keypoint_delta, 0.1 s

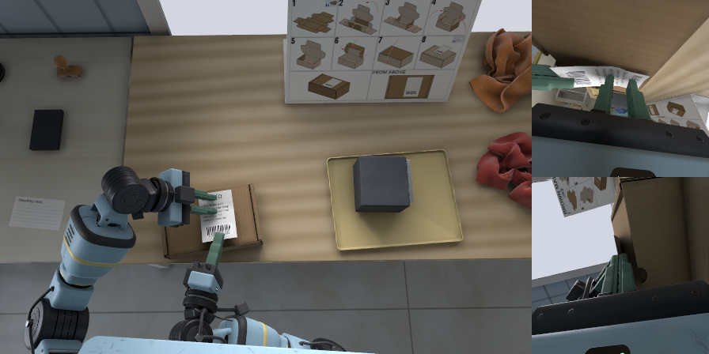R -104 931 119, 21 23 95, 4 97 -25, 0. L -126 931 196, 68 74 2, -5 2 100, 20. Base. Camera 1023, 0 96 27, 100 0 0

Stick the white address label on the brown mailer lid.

R500501501500496501500504499 L504514500496504499496504499 B500500500
